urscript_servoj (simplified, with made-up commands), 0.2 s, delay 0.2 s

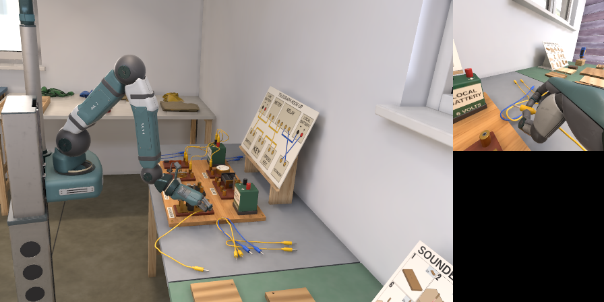R joints 34 32 141 -54 49, 485 -242 74, 67 10 -74, 31 -94 16, 0, tips 18 35 106, 19 56 108, 6 45 63. Torso joints 649. Base. Camera 0 -1443 755, 39 86 -33, 92 -39 7
servoj([0.5909, 0.5670, 2.4635, -0.9438, 0.8577])
rq_move(254)
set_thumb([0.018, 0.035, 0.106])
set_index([0.019, 0.056, 0.108])
set_middle([0.006, 0.045, 0.063])
set_torso([0.649])
set_base([0.000, 0.000, 0.0000])

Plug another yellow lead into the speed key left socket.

servoj([0.4812, 0.4570, 2.4952, -0.8747, 0.4984])
rq_move(255)
set_thumb([0.021, 0.058, 0.090])
set_index([0.024, 0.034, 0.091])
set_middle([0.006, 0.044, 0.063])
set_base([0.000, 0.000, 0.0002])
